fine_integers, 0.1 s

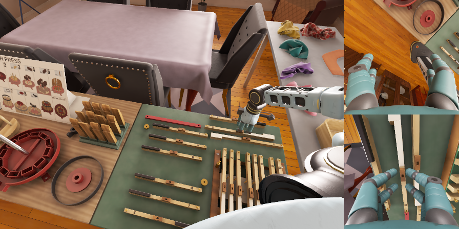R 385 -516 58, 0 0 -100, -74 67 0, 16, tips 18 -16 131, 19 16 131, -19 16 130, -19 -16 131. L 339 407 371, 0 0 -100, 0 -100 0, 112, tips 19 66 131, 19 -66 131, -19 -66 131, -19 66 131. Base. Camera 121 -31 729, 56 -25 -79, -41 -91 0
38534,-51559,5799,12793,-28692,63,1605,1846,-1637,13098,1857,1589,13060,-1857,1602,13046,-1857,-1557,13064,33863,40698,37137,-31403,-2,31,11170,1857,6611,13104,1857,-6608,13104,-1857,-6607,13104,-1857,6613,13101,0,0,0

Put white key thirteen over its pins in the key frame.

38405,-51462,5732,13847,-28164,-4,1719,1844,-1669,13108,1857,1677,13083,-1857,1682,13068,-1857,-1637,13086,33855,40696,37140,-31408,-3,31,11170,1857,6611,13104,1857,-6608,13104,-1857,-6607,13104,-1857,6615,13101,-5,7,-1
